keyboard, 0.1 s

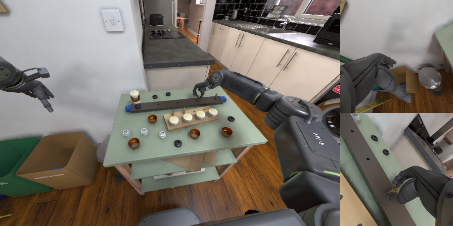R 177 427 585, -2 100 4, -55 -4 83, 26, tips 12 20 104, 20 59 105, 5 58 105, -8 34 54, -18 33 49. L -447 268 329, 0 100 0, 61 0 -80, 81, tips 13 10 103, 18 -89 104, 3 -90 105, -11 -90 102, -24 -88 86. Base. Head -9 44. Camera 490, 0 70 71, 100 0 0

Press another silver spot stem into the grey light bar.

R> a10 r9 s12 x1
